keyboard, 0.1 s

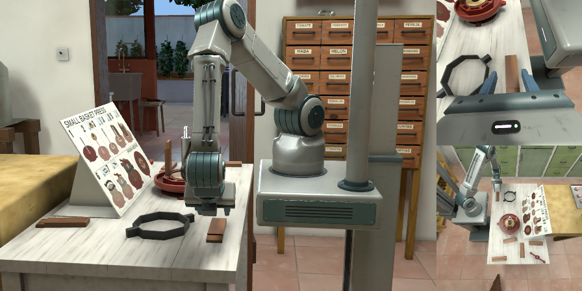R -13 387 1071, 7 65 76, 100 1 -9, 54. Base. Camera 456, 0 21 98, 100 0 0

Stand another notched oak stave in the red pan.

-
